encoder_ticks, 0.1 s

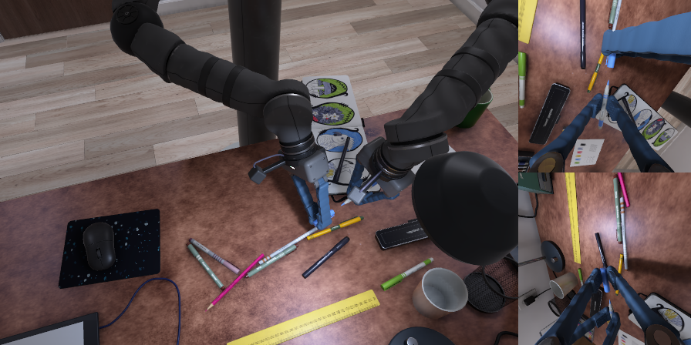R joints 70 -7 -88 65 73 -69 143, 598 226 88, 36 35 -86, -63 -59 -50, 10. L joints 85 50 -103 85 129 -92 13, 529 303 94, -18 -15 -97, -71 -67 24, 8. Camera 979 165 772, -57 -9 -82, -15 99 -1
2840,1970,1047,2782,2879,1259,3674,10,3010,2613,880,3012,3514,1002,2192,8

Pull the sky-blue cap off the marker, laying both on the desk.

2841,1973,1044,2791,2890,1243,3681,0,3008,2616,881,3016,3502,1003,2179,4
